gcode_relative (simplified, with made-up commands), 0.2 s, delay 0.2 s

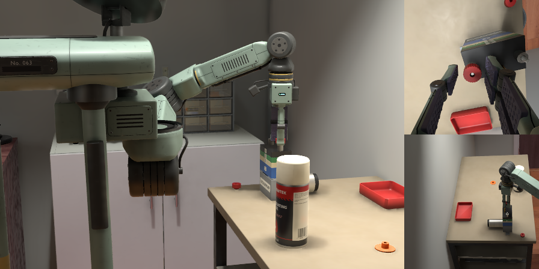R 593 205 178, 0 0 -100, 25 97 0, 40. Base. Camera 93 -1206 486, 20 96 -20, 98 -20 -1

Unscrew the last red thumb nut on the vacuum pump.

G91 G1 X1.7 Y0.7 Z-1.1 A0.0 B0.0 C0.0 S0.2
